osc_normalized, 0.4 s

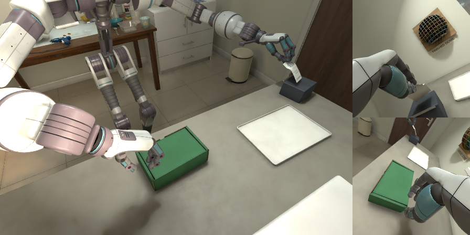R 768 -219 933, 0 0 -100, 20 98 0, 30, tips 21 33 153, 30 84 155, 6 83 154. L 684 626 953, 76 4 -65, -65 -3 -76, 0, tips 22 -48 153, 30 -65 154, 5 -62 154. Base. Camera 1101 -300 1420, -61 39 -69, 58 82 -5

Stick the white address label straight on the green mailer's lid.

[0.000, 0.000, 0.000, 0.000, 0.000, 0.000, 0.50, 0.000, 0.000, 0.000, 0.000, 0.000, 0.000, 0.000, 0.000, 0.000, 0.030, -0.573, 0.014, -0.004, -0.007, -0.024, 1.00, 0.000, -0.002, 0.004, -0.003, 0.008, 0.004, 0.003, 0.009, -0.001, 0.000, 0.000, 0.000]
